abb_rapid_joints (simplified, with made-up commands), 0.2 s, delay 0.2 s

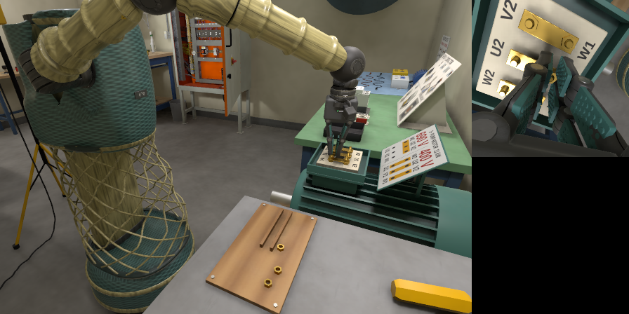R joints 114 6 45 68 132 65 124, 903 30 87, 0 0 -100, -99 -14 0, 8. Torso joints 579. Base. Camera 978 -737 420, -41 79 -44, 89 45 -3
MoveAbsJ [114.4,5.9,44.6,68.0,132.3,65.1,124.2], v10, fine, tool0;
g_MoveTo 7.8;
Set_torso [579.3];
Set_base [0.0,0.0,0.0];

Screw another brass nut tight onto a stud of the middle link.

MoveAbsJ [115.1,5.2,42.9,67.9,134.2,64.5,134.6], v40, fine, tool0;
g_MoveTo 22.8;
